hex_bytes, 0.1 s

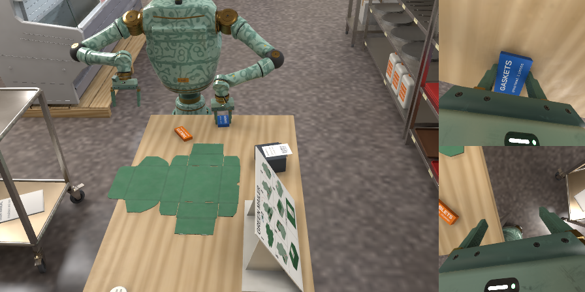R -492 1038 1826, -2 94 -34, -100 0 7, 110. L -29 1163 1840, 0 100 -1, -100 0 -6, 56. Base. Camera 1176, -2 58 81, 100 4 0

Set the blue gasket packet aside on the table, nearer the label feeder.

8008008008008008000007FC7FE800800800800943800800800
